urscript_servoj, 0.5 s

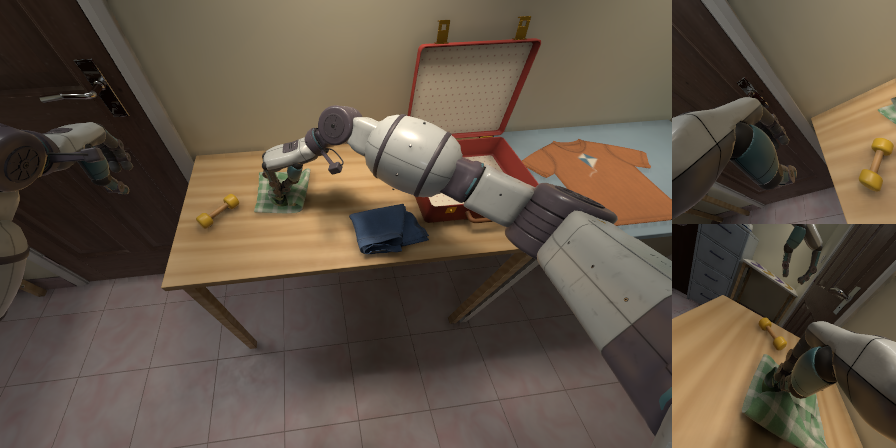R joints 83 28 -66 88 89 -52 -39, 739 91 48, 3 24 -97, 13 96 24, 0, tips 18 52 153, 30 59 154, 4 58 153. L joints 41 47 -1 124 30 -84 34, 686 405 185, 20 4 -98, -96 -18 -20, 41, tips 22 -27 153, 29 -88 155, 6 -88 155. Torso joints 435. Base. Head -6 54. Camera 210 -8 599, 59 -6 -81, -10 -99 0
servoj([1.4516, 0.4844, -1.1526, 1.5274, 1.5619, -0.9005, -0.6872]) # right
rq_move(255) # right
set_thumb([0.018, 0.052, 0.153]) # right
set_index([0.030, 0.059, 0.154]) # right
set_middle([0.004, 0.058, 0.153]) # right
servoj([0.7203, 0.8280, -0.0249, 2.1667, 0.5192, -1.4625, 0.5863]) # left
rq_move(168) # left
set_thumb([0.022, -0.027, 0.153]) # left
set_index([0.029, -0.088, 0.155]) # left
set_middle([0.006, -0.088, 0.155]) # left
set_torso([0.435])
set_base([0.000, 0.000, 0.0000])
set_head([-0.1043, 0.9418])

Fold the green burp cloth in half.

servoj([1.5526, 0.4283, -1.2223, 1.5091, 1.4988, -1.0381, -0.5996]) # right
set_thumb([0.025, 0.086, 0.137]) # right
set_index([0.028, 0.037, 0.143]) # right
set_middle([0.007, 0.049, 0.148]) # right
rq_move(167) # left
set_index([0.030, -0.089, 0.155]) # left
